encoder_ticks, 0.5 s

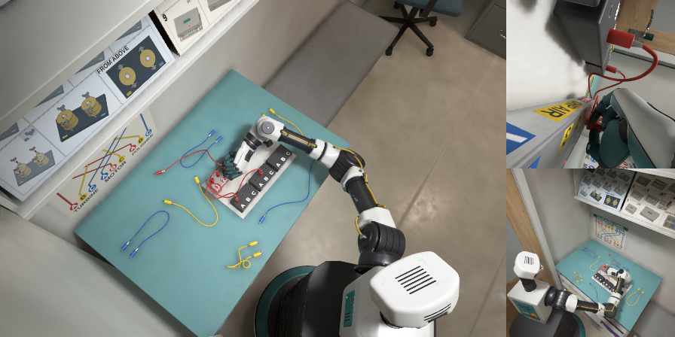R joints 22 59 83 118 -73 -141, 540 -405 50, 85 27 -46, -32 95 -3, 0, tips 11 38 104, 18 58 109, 7 45 63, -10 43 56, -22 42 51. Torso joints 278. Base. Camera 376 112 1272, 4 -41 -91, -98 -20 5
2303,2722,2997,3390,1219,449,0,11,38,104,18,58,109,7,45,63,-10,43,56,-22,42,51,278,0,0,2048

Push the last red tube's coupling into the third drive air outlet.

2310,2706,2977,3374,1207,439,0,21,59,89,24,33,89,7,45,63,-10,44,56,-22,42,51,278,0,0,2048
